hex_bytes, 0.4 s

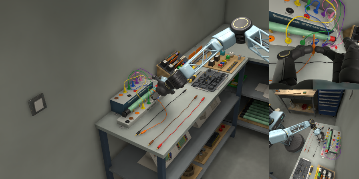R 68 983 1551, -40 66 64, 58 -35 73, 4, tips 0 -16 159, 30 101 173, 0 11 161, -30 110 169. Base. Camera 1099, -4 52 85, 100 7 0

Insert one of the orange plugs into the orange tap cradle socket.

94E4797CB69BBCBB62FFF80081D7E98007E181D8007DB7DB80079E838800800800
